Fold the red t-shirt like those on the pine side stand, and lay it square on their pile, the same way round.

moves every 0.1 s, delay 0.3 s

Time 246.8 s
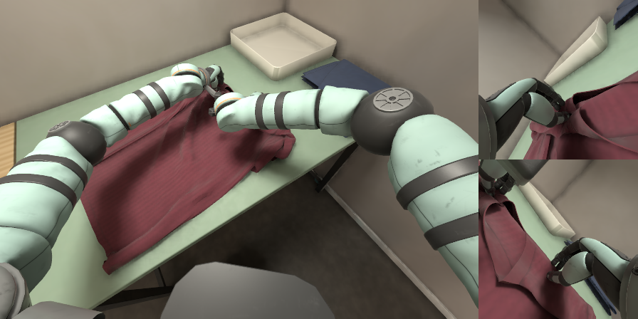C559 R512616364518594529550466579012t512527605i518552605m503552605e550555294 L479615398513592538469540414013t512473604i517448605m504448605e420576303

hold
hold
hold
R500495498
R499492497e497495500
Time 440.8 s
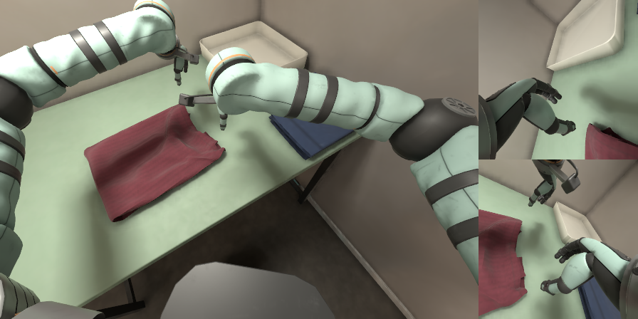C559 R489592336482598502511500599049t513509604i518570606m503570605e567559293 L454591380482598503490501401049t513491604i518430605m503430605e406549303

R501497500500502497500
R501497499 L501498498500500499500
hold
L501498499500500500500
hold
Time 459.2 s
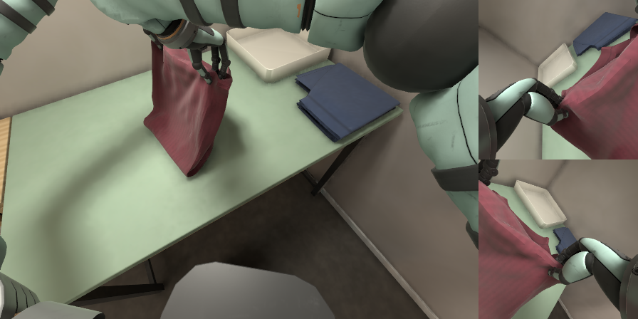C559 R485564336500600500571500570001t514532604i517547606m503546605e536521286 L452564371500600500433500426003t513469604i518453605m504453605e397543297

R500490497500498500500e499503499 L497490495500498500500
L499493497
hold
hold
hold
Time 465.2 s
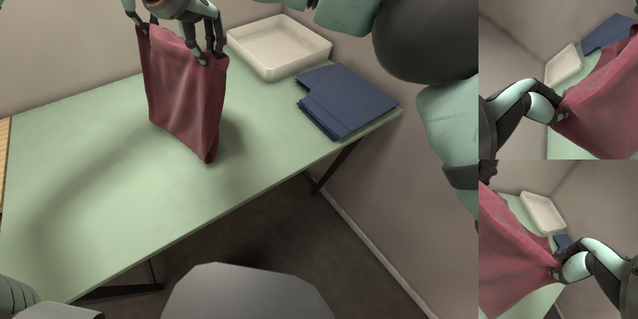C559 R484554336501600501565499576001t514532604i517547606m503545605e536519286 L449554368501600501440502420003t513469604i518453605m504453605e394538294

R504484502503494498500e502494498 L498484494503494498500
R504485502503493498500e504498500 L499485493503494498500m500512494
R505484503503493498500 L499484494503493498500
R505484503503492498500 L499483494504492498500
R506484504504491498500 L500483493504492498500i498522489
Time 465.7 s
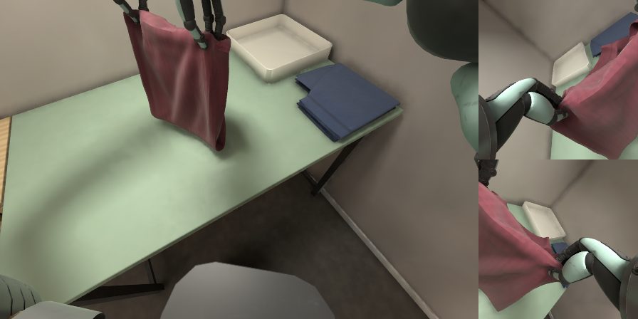C559 R485547337504600506557493582001t514532604i517547606m503545605e538513284 L447547365503600506448507415003t512469604i518453605m504453605e392534290

R508484505505491498500 L500484492505491498500
R508485506505491498500 L501484492505491498500
R509486506505491498500 L502485493505491498500
R509489506505491499500e514511508 L503489494505491499500
R510490507506492499500 L503491494505491499500
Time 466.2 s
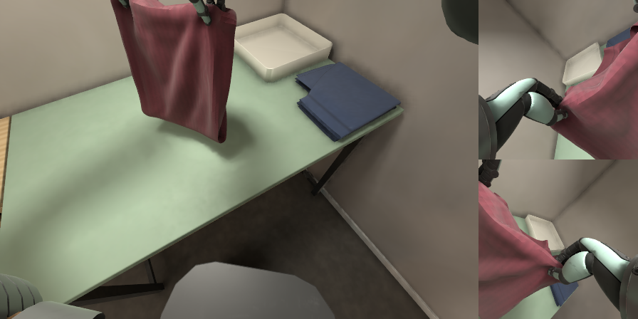C559 R488538341506599513542485589001t515533604i517547606m503545605e544511284 L446539362506599514462515409003t512469604i518454606m505452606e389531287

R510493507505492499500 L505492494505492499500
R510495507504492499500 L506493495505493499500
R510494507505493499500 L507494496504493499500
R510495506505494499500 L508495497504494500500
R511496506504495499500 L508495497504495500500m499514493
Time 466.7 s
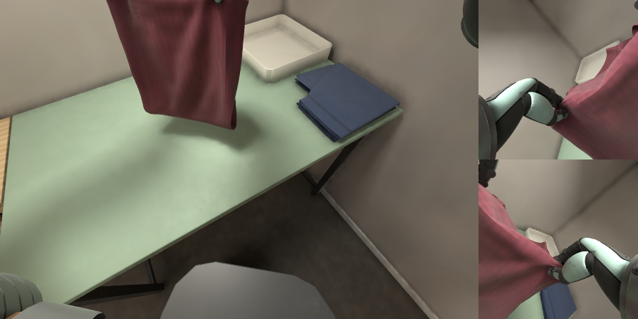C559 R492534346506597524526476593001t515533604i517547606m503545605e552515287 L447534360505597525479525406003t511469604i518454606m505452606e388528285

R510497506503495499500 L508496497504495499500
R508497505503495500500 L507497498503495499500
R507498504503496500500i499477488 L506498498502496500500
R505498501 L504498498
hold
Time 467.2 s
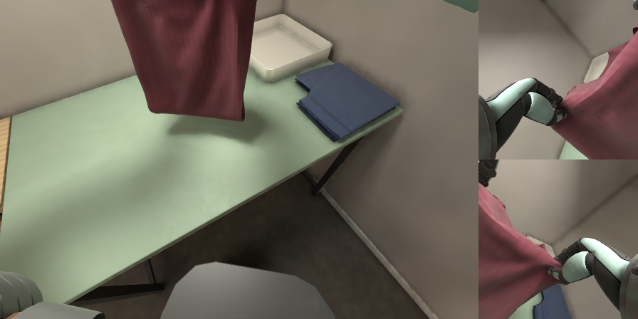C559 R498532351505595532515468594001t515533604i517547606m503545605e560518289 L451532360504594533490533406003t510469604i518454605m504451607e389527286

L501498498501500500500
hold
hold
hold
B498503505
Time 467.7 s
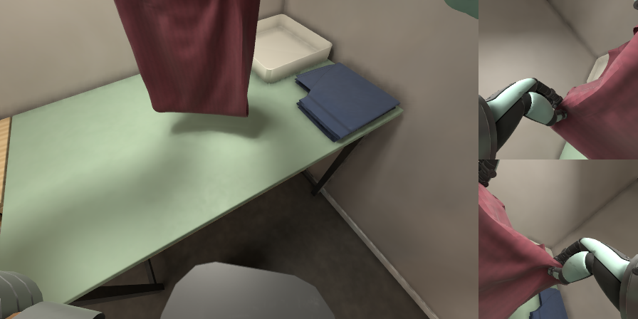C559 R499532352504594534511465593001t515533604i517547606m503545605e562519289 L452532359503594535494535406003t510469604i518454605m503451607e390527287

B494511515
B490519527
B486527539
R493497497 B481534549
B477541558
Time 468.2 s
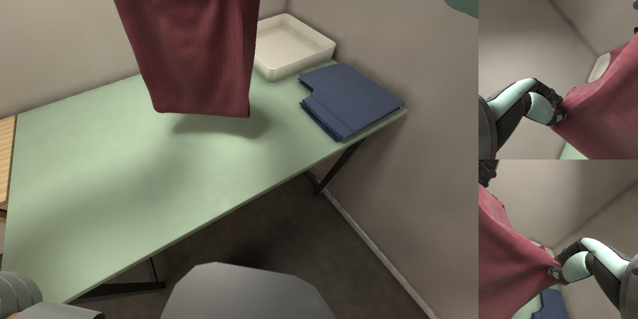C559 R499532352503594534512466593001t515533604i517547606m503545605e560519288 L452532359502594535493535406003t510469604i518454605m503451607e388527286

Rm501490495 B474545565
B472548570
B471550574
B470551575
B470551574
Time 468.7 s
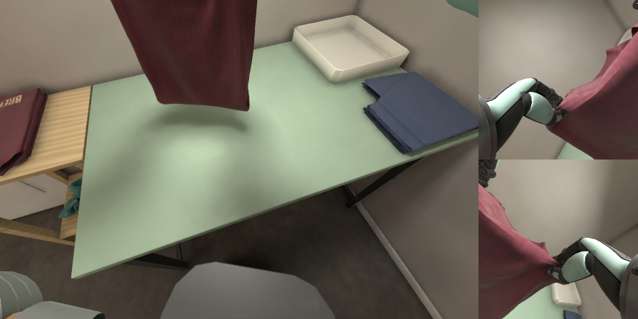C559 R499532352504594534511466593000t516533604i517547606m504545605e562519288 L452532359502594535494535406003t509469604i518454605m503451607e390527286

B472549571
Li498521489 B474544565
B477540558
B481534550
Lt509469485 B485527540
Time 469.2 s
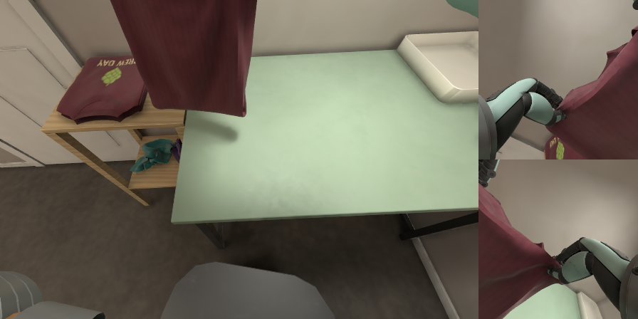C559 R499532352504594534511465593000t517533604i517547606m505545605e564519289 L452532359503594535494535407003t508469603i518455605m503451607e391527286

Lm501515492 B489519528
B494511516
hold
Lt510469484
hold
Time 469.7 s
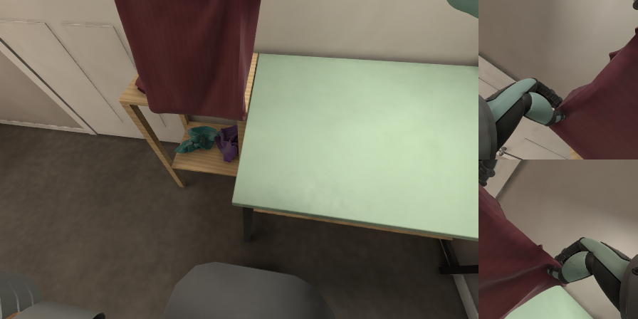C559 R500532353504594534511465593000t517533604i517547606m505544605e565520289 L453532360503594535494535407003t506469603i517456605m504451607e392527288

hold
L496497497
hold
hold
hold
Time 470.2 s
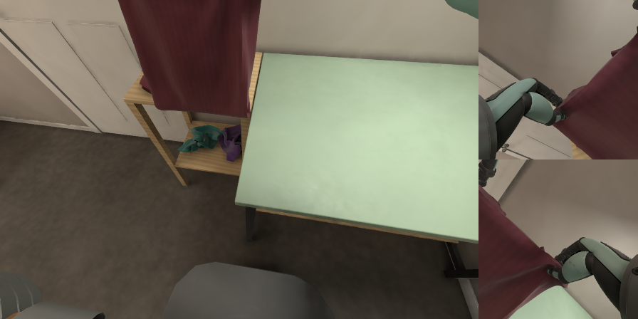C559 R499532352504594534512466593000t517533604i517547606m505544605e562519289 L452532359502594535494535406002t507469604i517457605m508451607e389527286

hold
hold
hold
R501498498 L501498498 B500501500
R503498498 L503498498 B500502500
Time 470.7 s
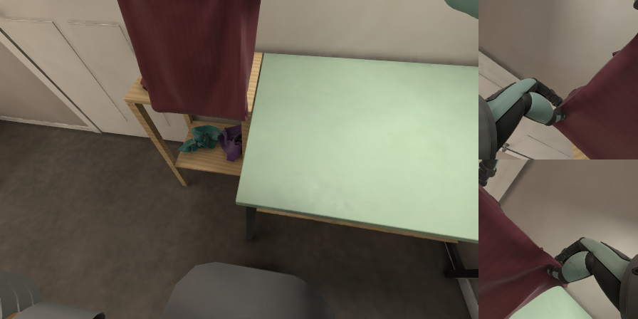C559 R499532352504594534511466593000t517533604i517547606m505544605e562519289 L452532360502594535494535406002t507469604i517457605m508451607e390527287

R505498498 L505498498 B500504500
R506499497 L506498498 B500505500
R506499497 L506498497 B500506500
R508498497 L508498497 B500508499
R510497497 L509498497 B500509499
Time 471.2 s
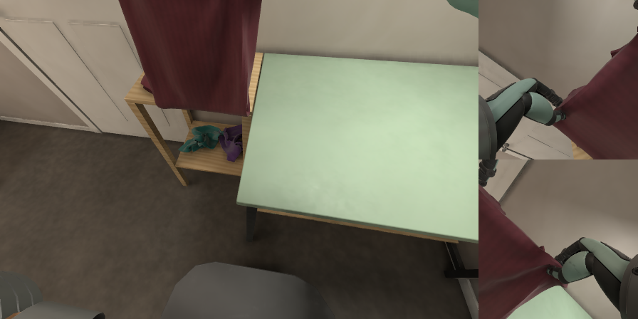C559 R500532352504594534511465593000t517533604i517547606m505544605e563520289 L453532359502594535494535407002t507469604i517457605m508451607e390527287

R510498497 L510498497 B500510500
R511498497 L511498497 B500511500
R512498497 L512498496 B500512499
R512498497 L512498496 B500512499
R514498496 L513498496 B500513499
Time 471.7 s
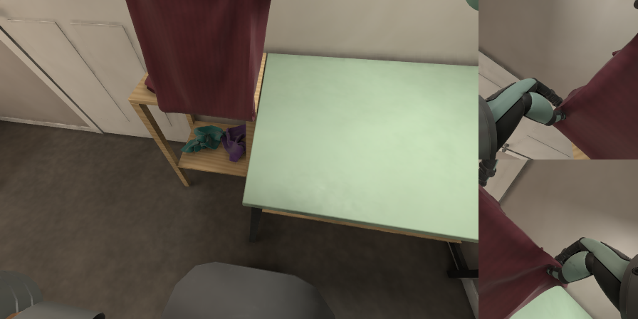C559 R504532352504594534511465593000t517533604i517547606m505544605e567520289 L457532359502594535494535407002t507469604i517457605m508451607e393527289

R515498496 L514498496 B499514499
R514498496 L515498496 B499515500
R514498496 L515498496 B500515500
R515499496 L515498496 B500516499
R516499497 L516498497500499500500 B500516499
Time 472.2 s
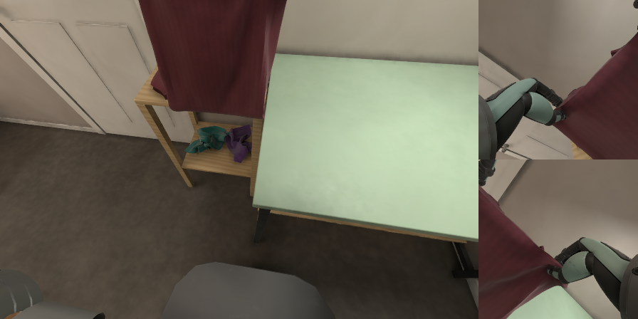C559 R511532351504594534511465593000t517533604i517547606m505544605e574520288 L464532357502594535494535407002t507469604i517457605m508451607e397526292

R516498496500499500500 L516498496 B500516499
R516498496 L516498495 B500516499
R516498496 L516498495 B500517499
R516498496 L515497496 B500517499
R515498496 L515498496 B500516499
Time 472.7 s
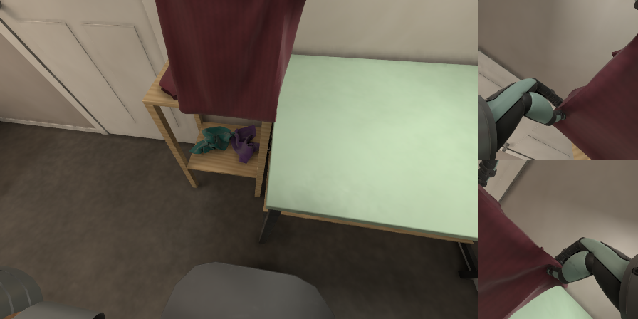C559 R519532349504594534511465593000t517533604i517547606m505544605e582521286 L472532356502594535495535406002t507469604i517457605m508451607e403524296

R515498497 L515499496 B500515500
R515498497 L515498496 B500515500
R515498496 L515498496 B500515499
R513498496 L513498497 B500514499
R512498497 L512498497 B500513499
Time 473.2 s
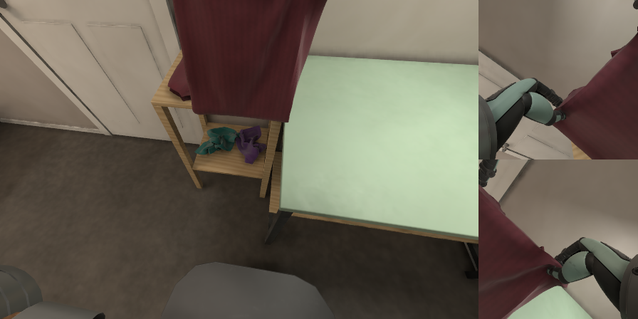C559 R528532348504594534510465593000t517533604i517547606m505544605e589523283 L481532355502594535495535406002t507469604i517457605m508451607e410522300

R512498497 L512498496 B500513499
R511499497 L511498496 B500512500
R510498497 L510498497 B499511500
R509498497 L509498497 B499509499
R508498497 L508497497 B500508499
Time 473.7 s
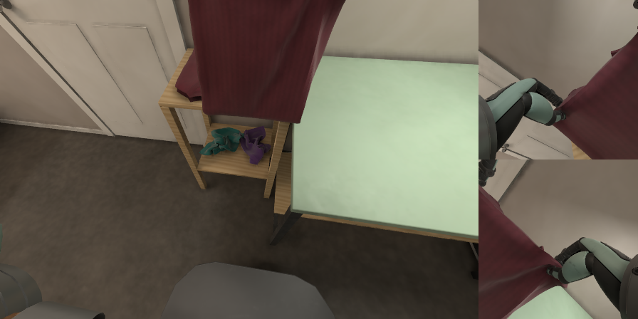C559 R535532347504594534511465593000t517533604i517547606m505544605e595524280 L488532354502594535495535406002t507469604i517457605m508451607e415521302

R508498497 L508498497 B500507500
R506499498 L506499498 B500506500
R504499498500499500500 L504498498 B500505500
R503498498 L503498498 B500504500
R502498498 L502498498
